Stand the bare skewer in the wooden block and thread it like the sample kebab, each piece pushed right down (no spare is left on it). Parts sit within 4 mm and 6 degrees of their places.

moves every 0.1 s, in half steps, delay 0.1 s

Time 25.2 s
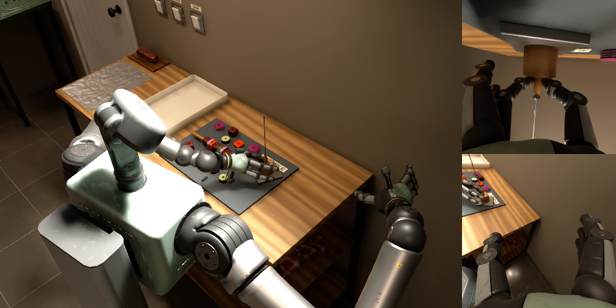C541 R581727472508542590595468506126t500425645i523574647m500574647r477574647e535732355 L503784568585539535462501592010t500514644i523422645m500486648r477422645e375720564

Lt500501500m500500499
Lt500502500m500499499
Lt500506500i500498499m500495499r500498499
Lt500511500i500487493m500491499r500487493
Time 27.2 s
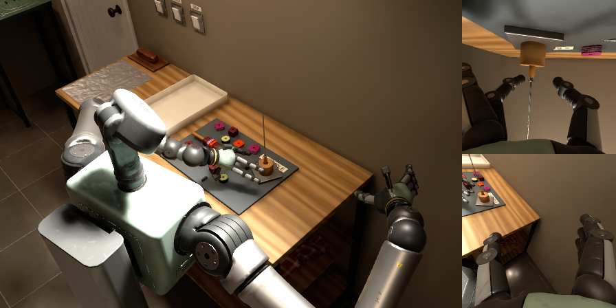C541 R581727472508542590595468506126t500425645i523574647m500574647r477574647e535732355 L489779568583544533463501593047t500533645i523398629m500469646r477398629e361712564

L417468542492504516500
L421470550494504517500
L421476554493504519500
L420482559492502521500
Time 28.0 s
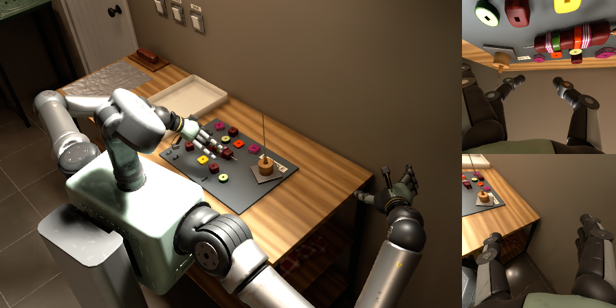C541 R581727472508542590595468506126t500425645i523574647m500574647r477574647e535732356 L452769592568569522468501595047t500533645i523398629m500469646r477398629e333697553

L428516561492504521500
L428528561493504522500
L434536555493504522500
L446540544493502519500
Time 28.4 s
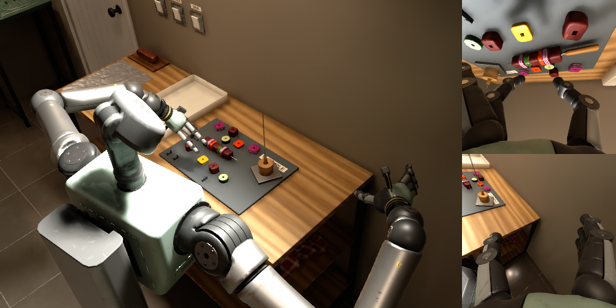C541 R580727472508542590595468506126t500425645i523574647m500574647r477574647e535732356 L438773604559579517470502596047t500533645i523398629m500469646r477398629e334696553

L462538530495502516500e530492516
L477532518497502512500
L487522509498500506500
L493514503
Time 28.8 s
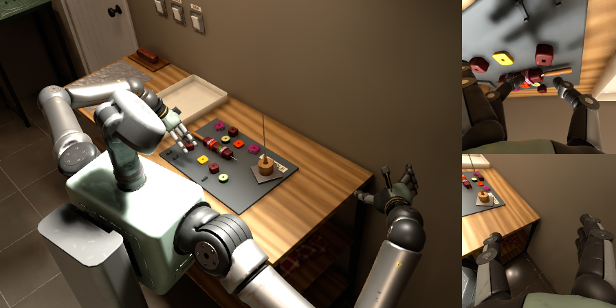C541 R580727472508542590595468506126t500425645i523574647m500574647r477574647e535732356 L429782612549586512472503596047t500533645i523398629m500469646r477398629e339695556

L497506501
L498502499
L498500499499500502500
hold
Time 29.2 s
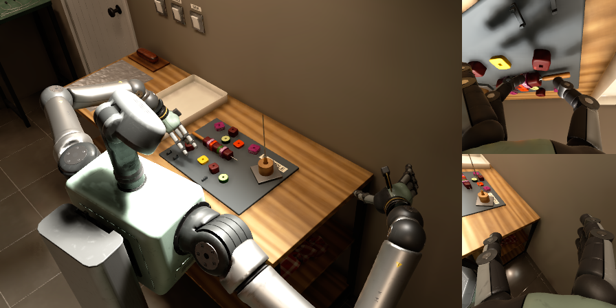C541 R580727472508542590595468506126t500425645i523574647m500574647r477574647e535732356 L429784612548587512472503596047t500533645i523398629m500469646r477398629e340695557

hold
L499514497
L498530496
L497538498
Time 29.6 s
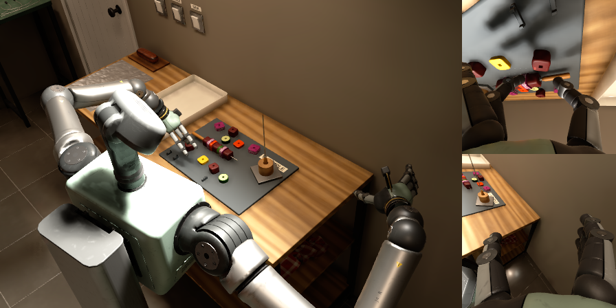C541 R581727472508542590595468506126t500425645i523574647m500574647r477574647e535732356 L429786612548587511472503596047t500533645i523398629m500469646r477398629e341696557

L498536499
L498528499
L498518499t500498500m500502500
L498510499t500495500m500505500
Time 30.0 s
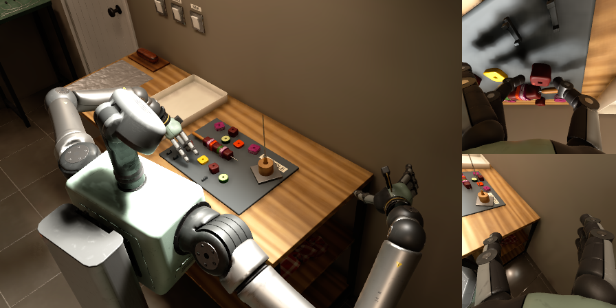C541 R580727472508542590595468506126t500425645i523574647m500574647r477574647e535732356 L429794612548587511472503596047t500533645i523398629m500469646r477398629e342698558

L499506497t500491500m500508500
Lt500495500m500505500
Lt500495500m500505500
Lt500499500m500501500
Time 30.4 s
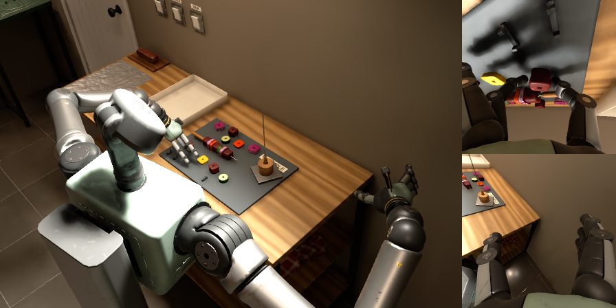C541 R580727472508542590595468506126t500425645i523574647m500574647r477574647e535732356 L429795612548587511472503596035t500527645i523398629m500475646r477398629e343699559

Lt500495499i500502502m500506499r500502502
Lt500493498i500506505m500510497r500506505
L498498499
Lt500493498i500506505m500509497r500506505
Li500506505m500509498r500506505
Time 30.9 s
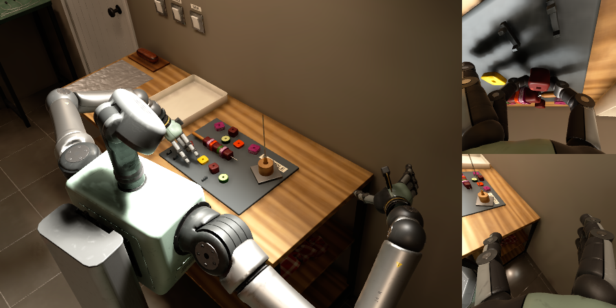C541 R580727472508542590595468506126t500425645i523574647m500574647r477574647e535732356 L429795612548587511472503596029t500525645i523402633m500478646r477402633e343699559

L498496499i500506505r500506505
L498484499i500507505r500507505
L499470497
L504452493
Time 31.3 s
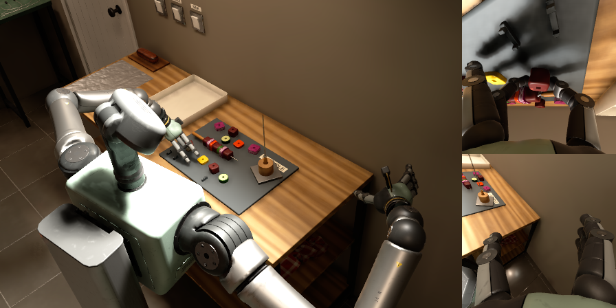C541 R580727472508542590595468506126t500425645i523574647m500574647r477574647e535732356 L429794612548587511472503596029t500524644i523408638m500478646r477408638e342699558

L510434492i500503502r500503502
L522420483e497470498
L536412477e506468502
L547414471e516470505
